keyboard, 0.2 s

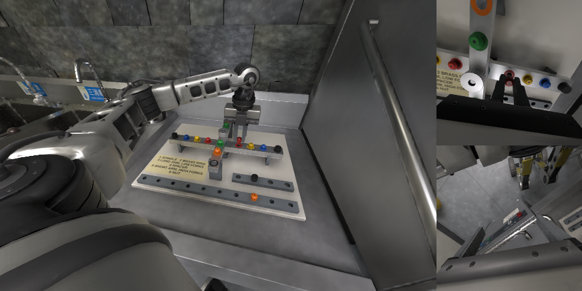R 324 118 -136, 0 100 0, -77 0 64, 110. L 78 307 435, 0 100 0, 98 0 -21, 17. Base. Head 40 38. Camera 413, 0 62 79, 100 0 0

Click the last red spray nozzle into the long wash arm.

L> f4 x17
